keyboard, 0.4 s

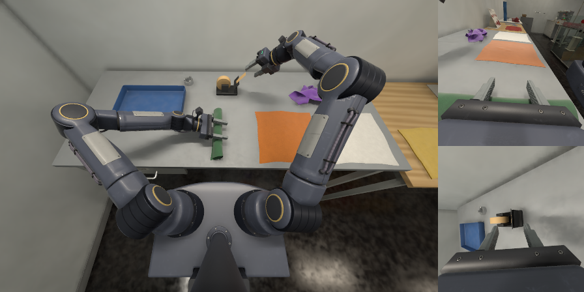R 165 479 660, -56 74 37, 80 60 0, 55. L 29 586 380, 95 32 0, -1 0 -100, 70. Base. Head 0 63. Camera 1488, 0 89 45, 100 0 0

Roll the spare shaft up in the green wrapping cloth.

L> d4 f3 l4
